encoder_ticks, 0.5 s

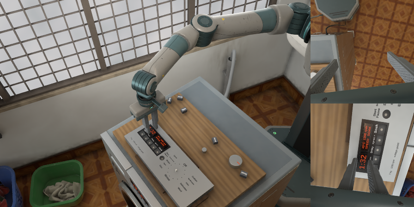R joints 100 28 -107 45 -75 88 -69, 797 -351 79, 0 0 -100, 100 -9 0, 26. L joints 120 49 -90 110 -64 104 -116, 509 262 268, 0 0 -100, 0 100 0, 128. Torso joints 711. Camera 1179 242 1049, -37 -53 -76, -76 64 -8
3189,2362,828,2555,1197,3048,1260,26,3409,2602,1023,3298,1323,3227,733,128,711

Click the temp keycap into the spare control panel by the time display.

3273,2553,776,2884,1190,3012,1666,29,3409,2602,1023,3298,1323,3227,733,128,711
